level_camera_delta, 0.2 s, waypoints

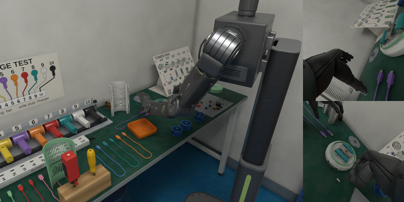R 184 696 1324, 0 100 1, -80 0 61, 0, tips 15 31 89, 16 45 91, 5 36 59, -8 35 52, -18 34 47. L -44 696 1252, -42 71 56, 0 62 -79, 81, tips 13 10 103, 18 -89 104, 3 -90 105, -11 -90 102, -24 -88 86. Base. Camera 1582, 1 48 88, 100 -2 0

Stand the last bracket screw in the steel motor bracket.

R435497486500501500500t500502500i500498499m500500501r500500501l500500501 L500500500499500500500t500500500 B500500500
